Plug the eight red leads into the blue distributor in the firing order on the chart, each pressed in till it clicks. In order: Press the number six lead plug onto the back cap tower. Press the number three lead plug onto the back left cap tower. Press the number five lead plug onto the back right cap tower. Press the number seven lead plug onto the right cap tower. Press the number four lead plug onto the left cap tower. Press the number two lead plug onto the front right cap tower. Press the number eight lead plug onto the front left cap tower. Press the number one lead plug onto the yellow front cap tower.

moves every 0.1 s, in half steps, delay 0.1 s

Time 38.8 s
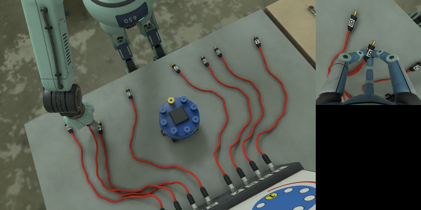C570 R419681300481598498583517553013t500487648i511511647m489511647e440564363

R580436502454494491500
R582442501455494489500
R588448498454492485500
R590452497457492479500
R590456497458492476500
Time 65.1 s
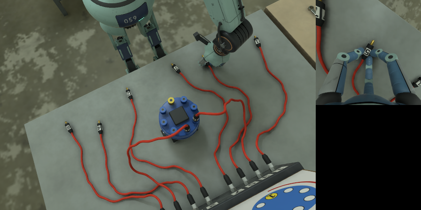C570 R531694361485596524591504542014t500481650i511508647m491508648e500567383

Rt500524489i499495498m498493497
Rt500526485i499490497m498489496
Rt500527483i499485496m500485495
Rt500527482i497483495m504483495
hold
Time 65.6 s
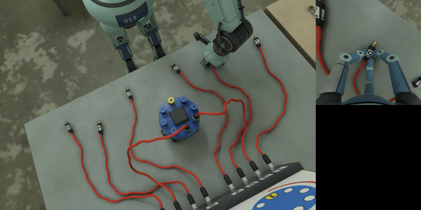C570 R531694362485596524591504542014t500487648i510512647m489513647e500567383

R501498498498500499500
R497482497494500493500
R493462495488502486500t500512496i500489499m502488499
R488448486483504480500t500517494i500485498m503483498
R482440477478506475500t500518493i497484496
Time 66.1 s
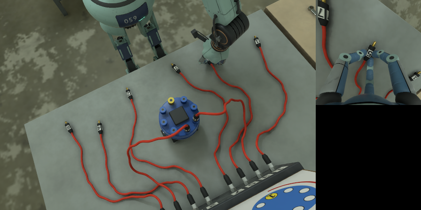C570 R531689360492598518591500541015t500486649i510512648m489512648e497562385

R476436466472510473500t500522490i495483495m506482495
R471436457466512472500t500526485i493482492m507481492
R467438451462512473500t500528483i492481491m506482492
R466442448460512476500
R465448446459514478500
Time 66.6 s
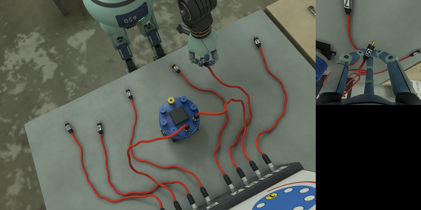C570 R524672348519597487593486534013t500485649i511510648m490511649e480543394

R466452442459514480500
R467460445462512486500t500515493i499493497m500491496
R467468449465510489500t500521488i499489495m498488496
R466472448466512494500t500526484i499486495m499486496
R463468439461512494500t500527483i497484494m503484494
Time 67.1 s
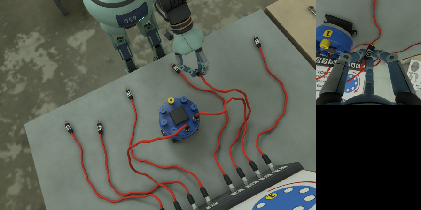C570 R516660332530582452594483529015t500486649i511511647m489512648e470536400

R461466429455514494500t500527483i494482494m506482493
R459468424453516497500t500526482m508481492
R459470419454516502500
R461476414453516504500
R464482413453518504500
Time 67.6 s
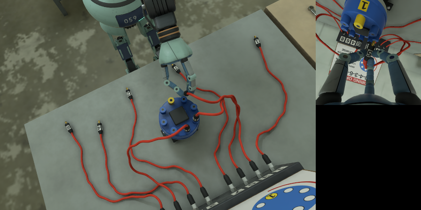C570 R505650311524555420597491523014t500487647i511511647m490513647e470538396

R469492419459516504500
R474500428465514505500
R481504442474512504500
R488506458481508503500
R494504478
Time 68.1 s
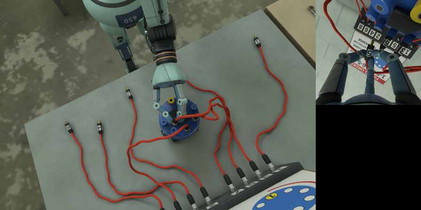C570 R498648291511527404599500512014t500487647i512510648m492514647e475550381

hold
R500500500498502499500
R500500500
hold
hold
R500500500501500498500
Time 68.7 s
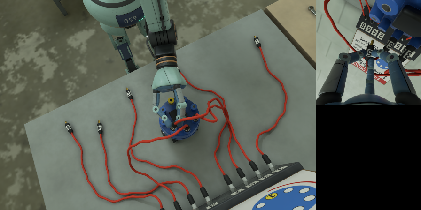C570 R497648289510524403599501510014t500487647i512510648m492514647e476553379

R498504499503500493500
R497508501506500485500
R496510500507500483500
R496510500507500483500
R496510498505500483500
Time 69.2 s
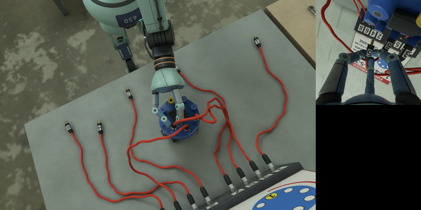C570 R497650289513527405599491510014t500487647i512510648m492514647e475553378

R498510499505500483500
R498514499
R497518501
R500516500
R500512500
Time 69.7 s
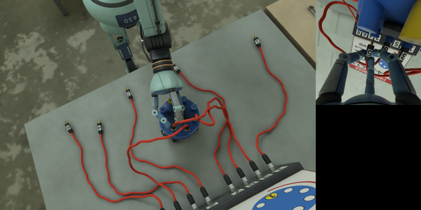C570 R496654289515529406598481510014t500487647i512510648m492514647e474554377

R500512500
R498512499
hold
hold
hold
hold
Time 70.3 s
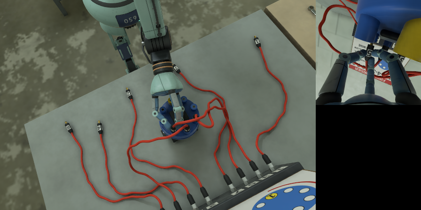C570 R496656289515529406598481510014t500488647i512510648m492514647e475557375

R500508500
R500514500
R500518500
R500520500
R501524498
R501524498t500508499i498494499m498488500
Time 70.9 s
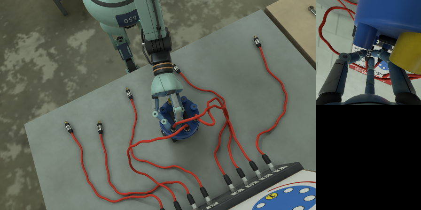C570 R496657289515528405598481510014t500488647i512510648m491514647e475558374

R501518498t500513498i497490498m500485499
R503518499t500512498i497486497m503483497
R502510496t500517494i497483495m507481494
R502504494504500500500t500523489i495483494m509480492
R504500495t500526484i494482492
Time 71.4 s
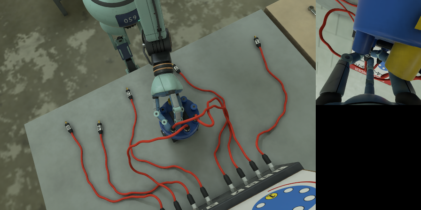C570 R496659290515528405598481510014t500487650i510510648m489514649e476559373

R504498495
hold
R504500495
hold
hold
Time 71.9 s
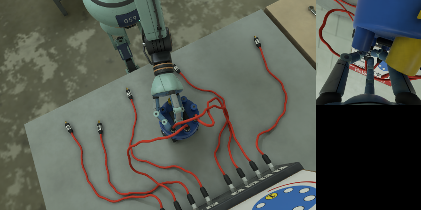C570 R496658289515530406598481509014t500487649i512509648m490513648e476558374

Rt500491498i509501499m487493499
Ri510499499
Rt500491498i510498499m486493499
Rt500491497i505500499m487492498
Rt500486500i498501500m491492498
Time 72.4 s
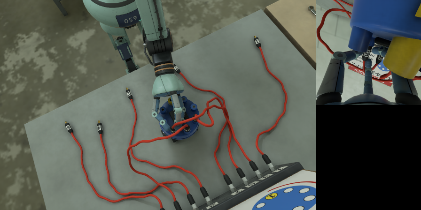C570 R497658289515530406598481510027t500477647i520507647m482509647e476558374

Rt500485501i495502500m494492498
Rt500490502i495501500m499493500
Rt500496502m504493501
Ri498500500m506495501
Rm507496501
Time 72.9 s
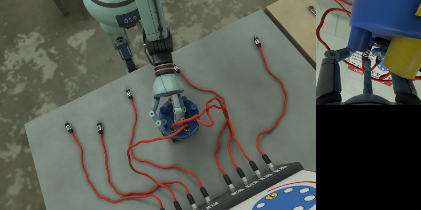C570 R497658289515530406598481510033t500462648i516509646m483507646e476558374

Rm508498500
Rm508498499
R498502499m507498497
R500500504m501497497
R504496511502500501500m495498498
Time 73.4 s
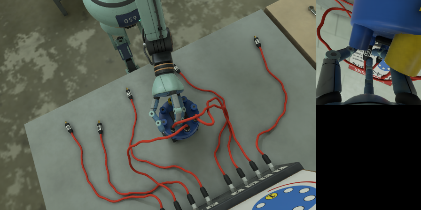C570 R497658289515529406598481510031t500462649i515509646m488510648e476558374

R502492520508498501500m490498499
R498486530514496502500m489497499
R497484538521492502500m495498499
R499486548528490506500t500502499m503500500
R500492561536486507500t500503498m506502500
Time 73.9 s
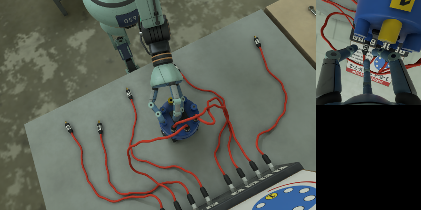C570 R497655297518541411598482512036t500462649i515509646m479507646e473551380

R501498574542482509500
R502504577545482513500t500502499m503501500
R504510576546482515500
R508518573546480515500
R509524569543480516500
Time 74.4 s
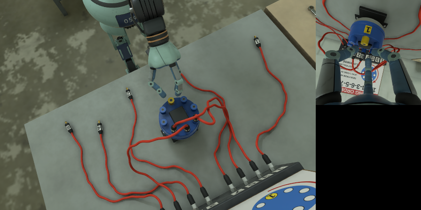C570 R498657318523574437597487521030t500466647i515509646m484509646e465537396

R508528567541480520500
R509530565543478521500
R513536562543478523500
R514540558540480524500
R511542555540480524500
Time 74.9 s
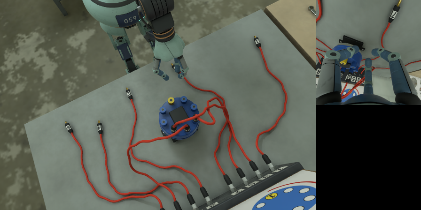C570 R499667337515595474593496536030t500466647i515509646m485509646e466536398

R510546552539478525500
R512550549539478525500
R512554544536480527500
R510554537531482524500
R508550527526486520500
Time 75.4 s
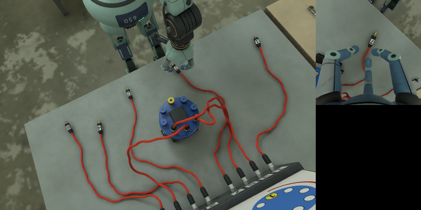C570 R501680352491599509585503553030t500466647i515509646m485509646e477546388

R506544518518492514500
R503538512511494509500
R501522507
hold
R500500500
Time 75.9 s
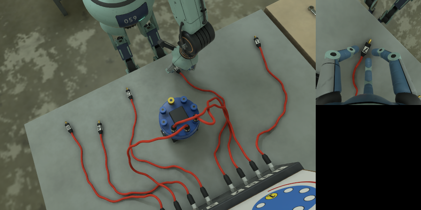C570 R502689356480596520581504559030t500466647i515509646m485509646e486557381

hold
Ri497498500m504498500
hold
hold
hold
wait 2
